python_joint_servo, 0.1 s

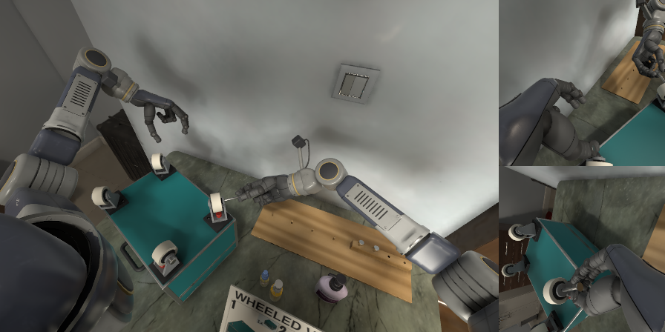R joints 13 59 -79 69 109 -56 57, 422 172 245, -69 72 -13, 57 42 -71, 6, tips 16 34 124, 25 55 126, 5 54 126, -10 43 56, -22 42 51. L joints 63 77 -55 48 101 -102 -42, 497 425 331, -26 -33 -90, -79 62 0, 62, tips 15 -8 124, 24 -85 125, 7 -85 126, -10 -40 66, -21 -39 60. Torso joints 630. Base. Camera 108 31 740, 63 24 -74, 36 -93 0
right.servo_j([0.220, 1.034, -1.379, 1.199, 1.909, -0.979, 0.995])
right.gripper.move(0.006)
right.move_thumb(0.016, 0.034, 0.124)
right.move_index(0.025, 0.055, 0.126)
right.move_middle(0.005, 0.054, 0.126)
right.move_ring(-0.010, 0.043, 0.056)
right.move_little(-0.022, 0.042, 0.051)
left.servo_j([1.099, 1.349, -0.968, 0.846, 1.769, -1.774, -0.730])
left.gripper.move(0.062)
left.move_thumb(0.015, -0.008, 0.124)
left.move_index(0.024, -0.085, 0.125)
left.move_middle(0.007, -0.085, 0.126)
left.move_ring(-0.010, -0.040, 0.066)
left.move_little(-0.021, -0.039, 0.060)
torso.move(0.630)
base.move(0.000, 0.000, 0.000)

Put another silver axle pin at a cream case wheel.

right.servo_j([0.214, 1.032, -1.381, 1.206, 1.903, -0.969, 1.006])
right.gripper.move(0.000)
right.move_thumb(0.017, 0.051, 0.118)
right.move_index(0.022, 0.045, 0.122)
right.move_middle(0.005, 0.047, 0.122)
right.move_ring(-0.010, 0.042, 0.056)
left.move_middle(0.006, -0.086, 0.126)
left.move_ring(-0.010, -0.040, 0.065)
